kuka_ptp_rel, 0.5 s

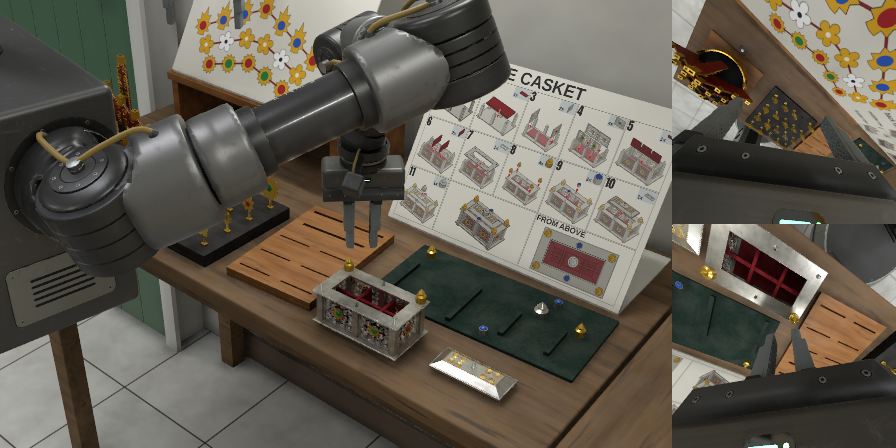R joints 111 23 -114 113 -69 12 124, 482 -166 107, 0 0 -100, -81 59 0, 22. L joints 143 27 -143 96 -62 43 -172, 535 318 288, 0 0 -100, 64 -77 0, 110. Torso joints 622. Base. Camera -223 -975 788, 54 66 -52, 78 -63 1

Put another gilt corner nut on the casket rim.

R: PTP_REL {A1 -0.94, A2 -7.72, A3 -6.40, A4 -25.50, A5 2.13, A6 8.63, A7 -47.65}
L: PTP_REL {A1 0.08, A2 0.03, A3 0.02, A4 0.09, A5 -0.02, A6 -0.01, A7 0.04}
